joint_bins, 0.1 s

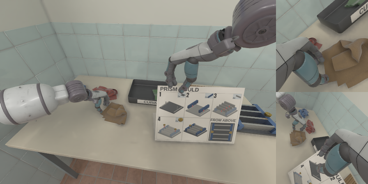R joints 145 59 -102 133 88 -60 39, 555 -106 342, 0 0 -100, 78 63 0, 24, tips 21 35 154, 30 80 155, 6 80 155. L joints 87 67 -78 115 50 -53 44, 684 290 34, -1 -1 -100, -97 24 1, 44, tips 21 -27 153, 30 -90 155, 6 -91 155. Torso joints 460. Base. Head 6 40. Camera 211 8 588, 76 7 -64, 10 -100 0

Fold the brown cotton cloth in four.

128 128 128 128 128 128 128 53 128 128 128 128 128 128 128 128 128 127 127 128 127 127 129 129 99 128 128 128 128 128 128 128 128 128 128 128 128 128 128 128
